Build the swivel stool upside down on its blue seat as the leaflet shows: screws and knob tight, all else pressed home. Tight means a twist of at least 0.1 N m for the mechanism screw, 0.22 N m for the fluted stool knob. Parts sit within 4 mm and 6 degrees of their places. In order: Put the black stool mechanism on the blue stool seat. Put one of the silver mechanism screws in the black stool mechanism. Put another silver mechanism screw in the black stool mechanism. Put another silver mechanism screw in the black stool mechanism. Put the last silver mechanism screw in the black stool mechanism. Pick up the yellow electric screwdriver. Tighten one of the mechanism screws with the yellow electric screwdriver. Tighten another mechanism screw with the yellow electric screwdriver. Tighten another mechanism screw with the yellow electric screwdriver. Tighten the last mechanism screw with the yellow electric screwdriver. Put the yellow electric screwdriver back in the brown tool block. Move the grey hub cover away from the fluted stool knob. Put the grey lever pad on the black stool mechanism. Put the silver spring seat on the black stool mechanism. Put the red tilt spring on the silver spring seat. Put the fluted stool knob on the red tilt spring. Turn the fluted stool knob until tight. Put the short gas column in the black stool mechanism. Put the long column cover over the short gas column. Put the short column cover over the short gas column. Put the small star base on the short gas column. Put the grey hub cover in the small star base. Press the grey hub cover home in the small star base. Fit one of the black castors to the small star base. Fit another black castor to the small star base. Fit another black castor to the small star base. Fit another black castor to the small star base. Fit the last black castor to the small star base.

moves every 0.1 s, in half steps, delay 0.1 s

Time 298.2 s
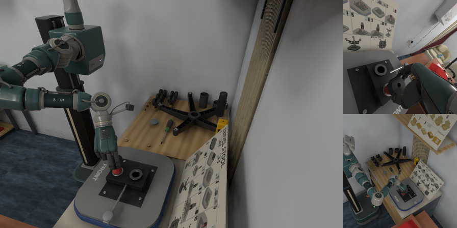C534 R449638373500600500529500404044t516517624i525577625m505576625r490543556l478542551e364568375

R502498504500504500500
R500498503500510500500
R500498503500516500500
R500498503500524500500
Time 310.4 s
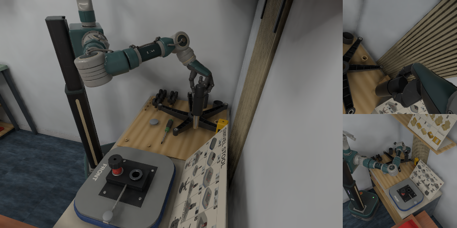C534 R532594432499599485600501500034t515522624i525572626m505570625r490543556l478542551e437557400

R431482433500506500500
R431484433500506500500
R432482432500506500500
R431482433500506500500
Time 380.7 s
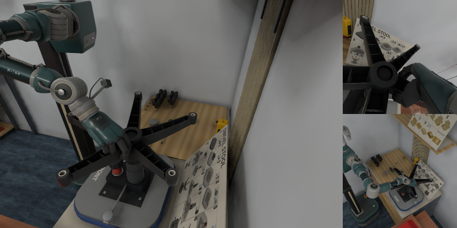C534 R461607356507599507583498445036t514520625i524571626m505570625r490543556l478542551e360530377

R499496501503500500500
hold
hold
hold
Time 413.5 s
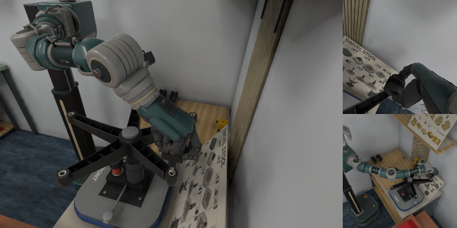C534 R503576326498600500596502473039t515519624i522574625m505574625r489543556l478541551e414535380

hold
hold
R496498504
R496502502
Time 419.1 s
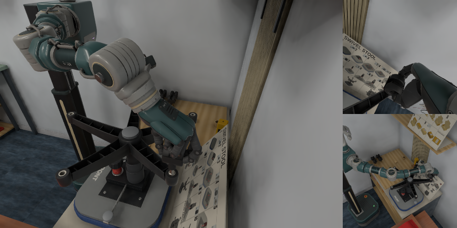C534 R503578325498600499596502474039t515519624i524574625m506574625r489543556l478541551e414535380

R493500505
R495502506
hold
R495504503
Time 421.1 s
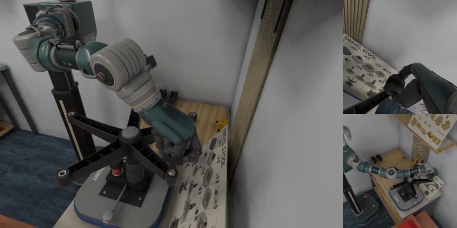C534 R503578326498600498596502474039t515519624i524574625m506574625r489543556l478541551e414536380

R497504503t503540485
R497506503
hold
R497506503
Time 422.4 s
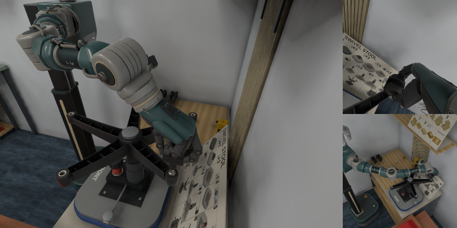C534 R503578325496600499596503474039t515519624i524573625m506574625r489543556l478541551e416535381

R494500500
hold
R493500502
R492498503
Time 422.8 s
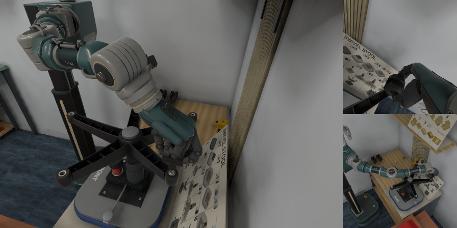C534 R503577325496600499596503474039t515519624i524574625m506574625r489543556l478541551e416535381

R492498503
R490498505
R492496506
R493498507
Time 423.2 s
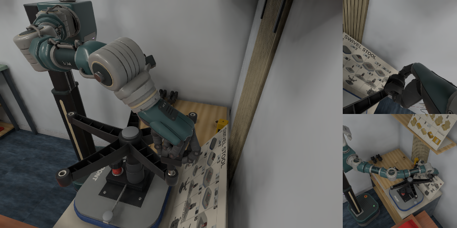C534 R502577325496600499596503474039t514519624i524574625m506574625r489543556l478541551e415535380

R496500507
R497502506
R499504504
R500504506
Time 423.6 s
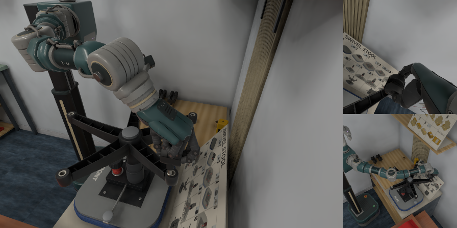C534 R502578325496600499596503474039t514519624i524574625m506574625r489543556l478541551e414536380

hold
hold
R499500504
hold
R499500507
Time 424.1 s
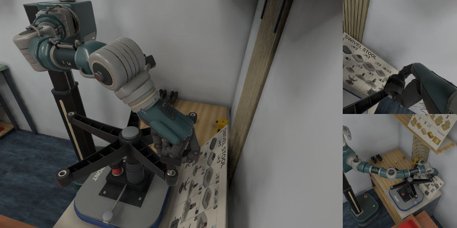C534 R502578325496600498596503473039t514519624i524573625m506574625r489543556l478541551e415535380

R499498510
R498498509
hold
R498496509
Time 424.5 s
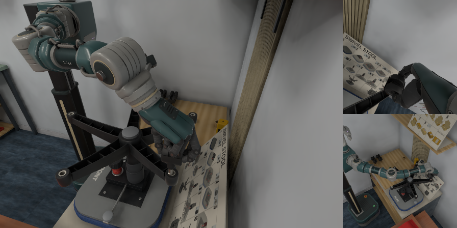C534 R502578326496600498596503473039t514519624i524573625m506574625r489543556l478541551e414536380

R497498506
R496502504
hold
R495504503
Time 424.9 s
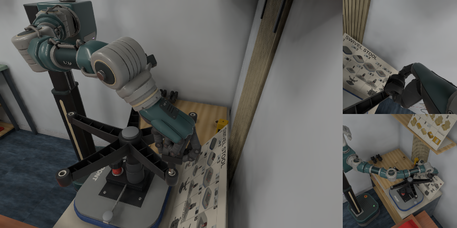C534 R503578326496600499596503474039t514519624i524573625m506574625r489543556l478541551e414536380

R494504500
R493504499
Rt506540485
R499502501
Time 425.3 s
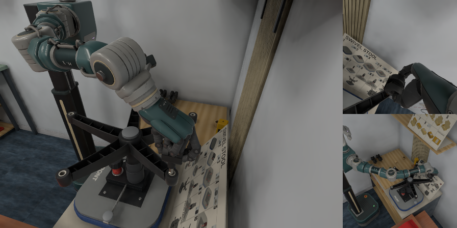C534 R502578326497600499596503474039t514519624i524574625m506574625r489543556l478541551e414536380

hold
R496500504
R499498504
R500500503
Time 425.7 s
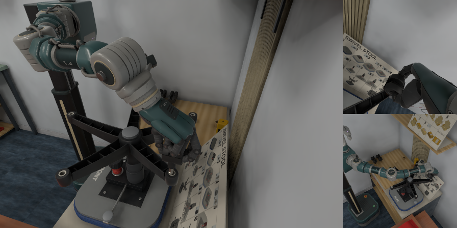C534 R502578326496600499596503474039t516519624i524574625m506574625r489543556l478541551e414536380

R502498504
hold
R497496506
R495500506
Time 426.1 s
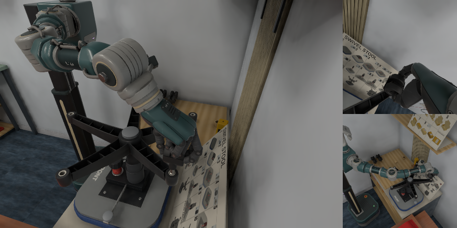C534 R503578326496600499596503474039t516519624i524574625m506574625r489543556l478541551e415536380

R495504506
R496504504
R496504504
R496506504
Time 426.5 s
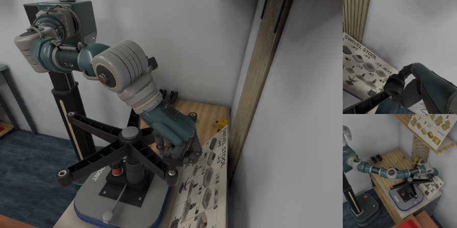C534 R503579326496600499596503474039t516519624i524574625m506574625r489543556l478541551e415536380

R496506504
R496504504500500497500
R496504504t503540485
R496504504
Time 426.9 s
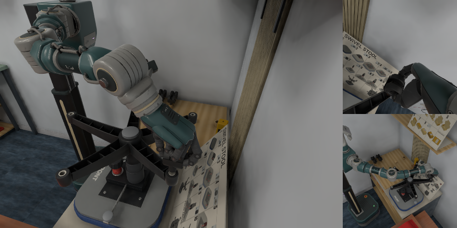C534 R503580326496600499596503474039t516519624i524574625m506574625r489543556l478541551e414537380

R497504506
R497506506
R496506504501500499500
R496504504
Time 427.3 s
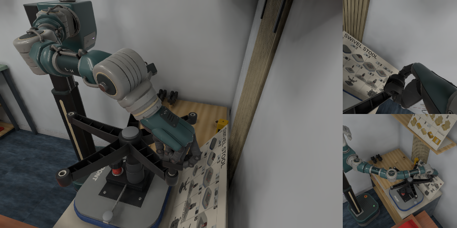C534 R503582326497600499596502474039t515519624i524574625m506574625r489543556l478541551e414538380

R496506504
hold
R497506503
R497508503
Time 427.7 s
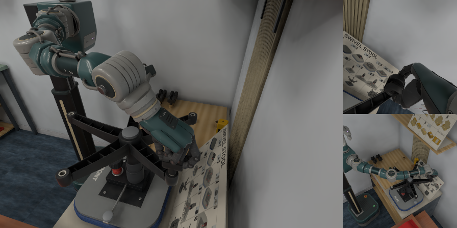C534 R503583326498600499596502474039t515519624i524574625m506574625r489543556l478541551e414538380

hold
R497508503501500499500
hold
R496506504
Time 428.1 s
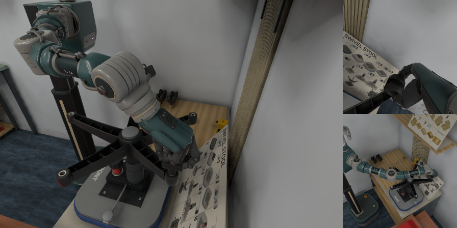C534 R503583326499600499596501474039t514519624i524573625m506574625r489543556l478541551e414538380

R497498503500500500500
hold
hold
hold
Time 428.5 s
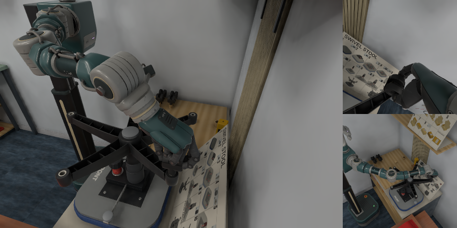C534 R503583326499600500596501473039t514519624i524573625m506574625r489543556l478541551e414538380

hold
R496498504
hold
hold
hold
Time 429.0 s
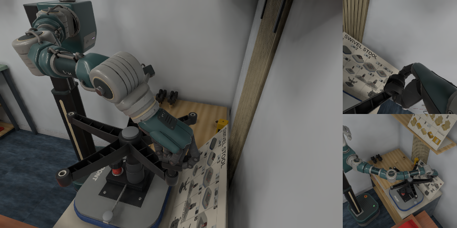C534 R503583326499600500596501473039t514519624i524573625m506574625r489543556l478541551e413538380

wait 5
Rt503524494i498488497m500489497
Rt500502500i500499500m500499500
Rt500499500i500501500m500501500
Rt500499500i500501500m500501500
R496498504t500499500i500502500m500502500
Rt500498500i500503500m500502500
Rt501493500i500508500m500508500r500498502l501499502
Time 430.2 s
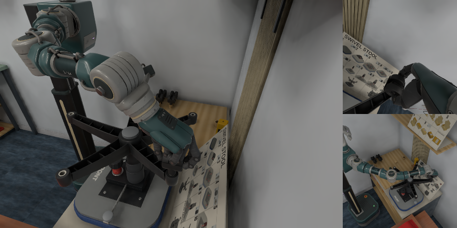C534 R503583326499600500596501474045t514516624i524576625m506576626r489543556l478541551e413538380

Rt501491500i500510500m500509500r501497504l501498505
Rt501494500i500506500m500506500r500498506l500499504
Rt500498500l500499502
Rr500499503l500500502
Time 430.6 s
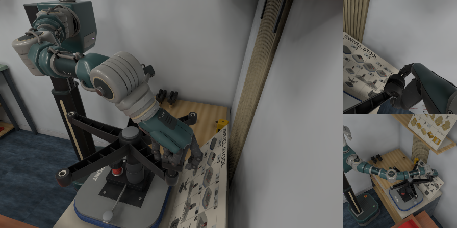C534 R503583326499600500596501474062t515508624i524585625m506584626r490540561l478540555e413538380

Rt500501500r500500502
R496486504r500500502
R499464504r500500502l501500502
R499438513r500500502
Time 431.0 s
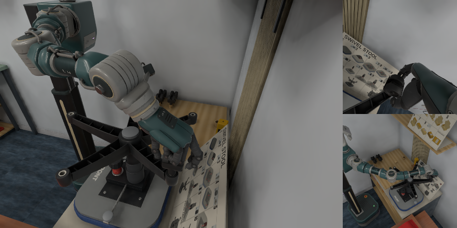C534 R503582326499600500596501474061t515508624i524585625m506584626r490540564l478540557e413538379

R499418526l500500502
R494428543r500501501
R490468571l500500501
R488508594
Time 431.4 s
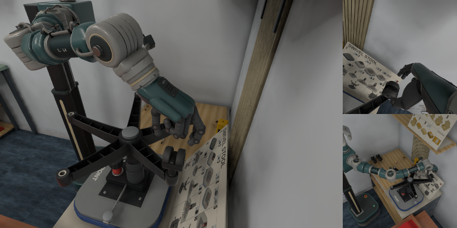C534 R503568330500600500596500473061t515509624i524585625m506584626r490540566l478539559e411534379

R487528604
R488536607
R489538608
R490538607
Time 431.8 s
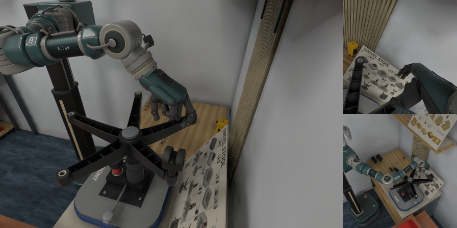C534 R501572350500600499596500473061t515509624i524585625m506584626r490540566l478539559e398536375

R489538605
R489536605
R488536607
R488536607e500498497
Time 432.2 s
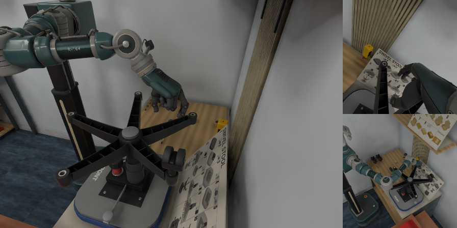C534 R499581373500600500596500473061t515509624i524585625m506584626r490540566l478539559e392537374

R488536607
R489534605
R489538605
R489538605
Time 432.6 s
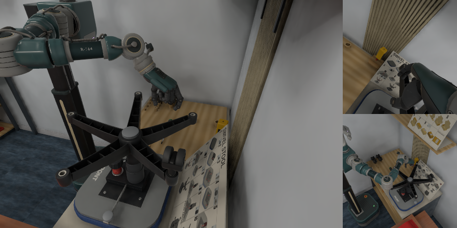C534 R496590398500600500596500473061t515509624i524585625m506584626r490540566l478539559e394538375

R489538605
R488536607
R488536607e553516515
R489536605
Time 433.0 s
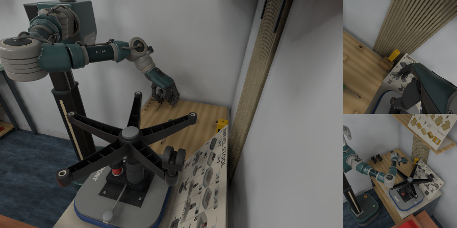C534 R494598420500600500596500474061t515509624i524585625m506584626r490540566l478539559e402542376

R489536605
R489536605
R489536605
R488536607e573534544
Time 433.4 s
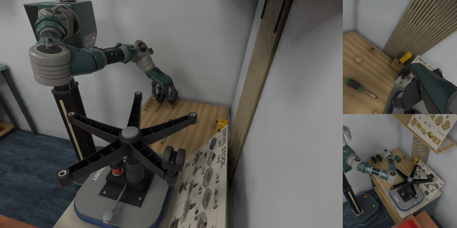C534 R493605442500600500596500474061t515509624i524585625m506584626r490540566l478539559e416547382

R488538607499498501500e574538552
R489536605e573538560
R489538605e567542566
R489536605e564544573
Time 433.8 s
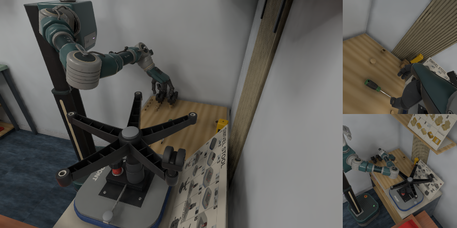C534 R490614465499600500597501474061t515509624i524585625m506584626r490540566l478539559e432555393

R487536604e558544579
R487536604e554542583
R489538605e547542588
R489538605e541542593
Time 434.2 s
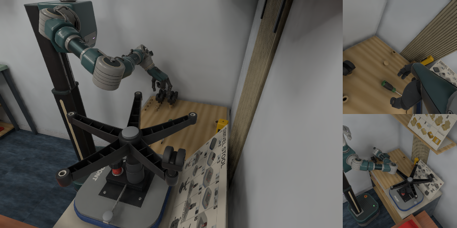C534 R488622487499600500597501474061t515509624i524585625m506584626r490540566l478539559e445565409

R489536605e534538594
R486536606e528536598
R487536604e521534599
R487538604e513532600
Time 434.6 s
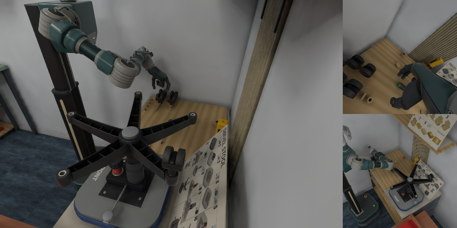C534 R486629509499600500597501474061t515509624i524585625m506584626r490540566l478539559e453573430

R489536603e506528602
R490540595e498528595
R490550574e492528576
R493558550e487526553
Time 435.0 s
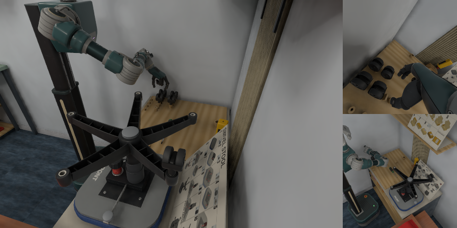C534 R484638530499600500597501474061t515509624i524585625m506584626r490540566l478539559e455579451

R496556523
R497544506
R497524500
hold
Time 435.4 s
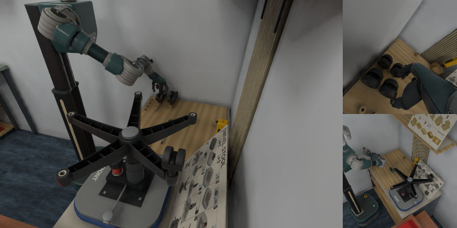C534 R484649534499600500597501474061t515509624i524585625m506584626r490540566l478539559e452584459

R497500500499500499500
hold
hold
R500498500
hold
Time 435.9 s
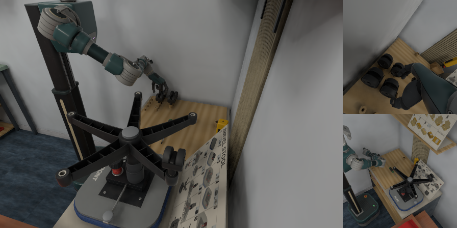C534 R484649534500600499597500474061t515509624i524585625m506584626r490540566l478539559e452585459

hold
R501500499
R503500497
hold
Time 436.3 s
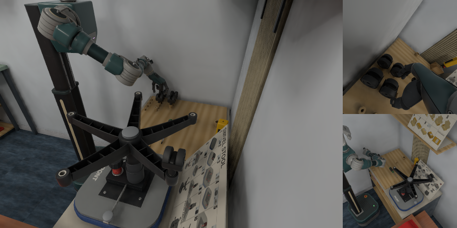C534 R484649534500600499597500474061t515509624i524585625m506584626r490540566l478539559e452585459

hold
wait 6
R494514500
R492530500
R493538502
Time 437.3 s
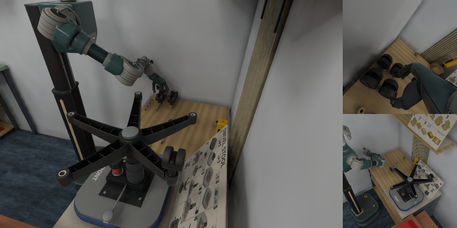C534 R484649534500600499597500474061t515509624i524585625m506584626r490540566l478539559e451585459

R496536502
R497530500501500499500e495506503
R497522500
R500512500
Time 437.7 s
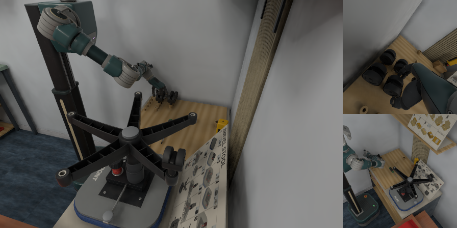C534 R483658534500600500597500475061t515509624i524585625m506584626r490540566l478539559e449588460

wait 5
R497500500
hold
hold
Rt500505500i500494500m500495500
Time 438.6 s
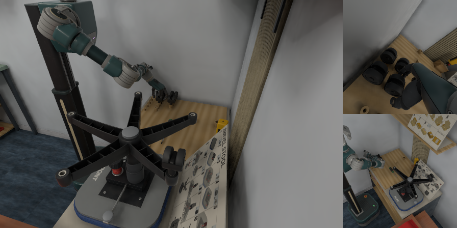C534 R483659534500600500597500475061t515509624i524585625m506584626r490540566l478539559e449588460

hold
Rt500505500i500495500m500495500
Rt500504500i500495500m500495500
Rt500504500i500495500m500495500
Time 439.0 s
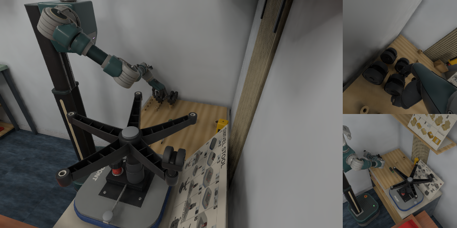C534 R483659534500600500597500475050t515514624i524579625m506579626r490540566l478539559e449588460

Rt500504500i500495500m500495500
Rt500504500i500495500m500494500
Rt500506500i499497500m500497499
Rt501522495i499490498m500490496r500500498l501500498
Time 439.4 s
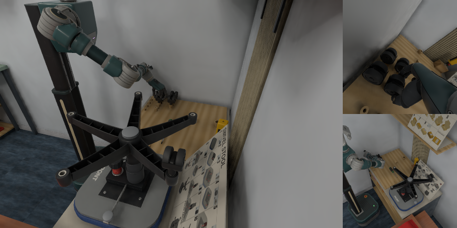C534 R483659534500600500597500474043t515516625i524574625m506574626r490540566l478539559e449588460

Rt503536489i498484496m500484494r500500497
Rt504540486i498481495m500481493r500500497l501500497
Rt504541485i498478494m499479492r500500497
Rm499478492r500500497l500500498
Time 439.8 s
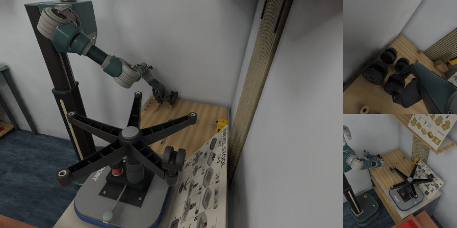C534 R483659534500600500597500475039t515519624i524574625m507574625r490540563l479539557e449588460

Rr500500497l500500498
R499484501r500500497l500500498
R499460501
R498434496r500501497l500501498
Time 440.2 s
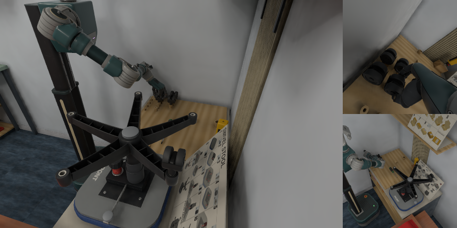C534 R483657534500600500597500475039t515519624i524574625m506574625r490540560l479540554e449588460

R499414486e524466473
R502406467e527460457
R504414445r500501499l500501498e522460436
R506424425e512462420
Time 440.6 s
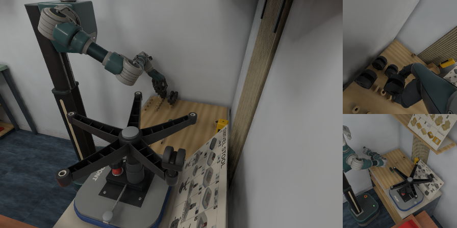C534 R484642530501600500597499474039t515519624i524574625m507574625r490541557l478541553e453582454

R508430416e505462413
R506434412r499501499e499460411
R506434412e494458411
R508434413e487456413
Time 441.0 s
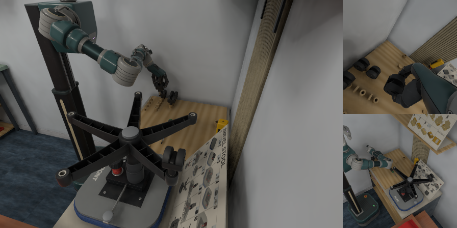C534 R486625510500600500597500474039t515519624i524573625m507574625r490542556l478541551e455574436

R508436413e481456416
R507436415e477452418
R507434415
R508434416
